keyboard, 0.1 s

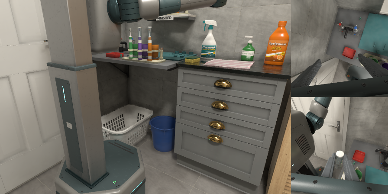R -66 -109 1324, -82 54 19, 30 11 95, 25. L -228 -242 1575, -21 95 24, 95 25 -16, 128. Base. Camera 1093, 0 35 94, 100 1 0

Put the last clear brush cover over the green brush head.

R> a8 f8 w15 i1 x3
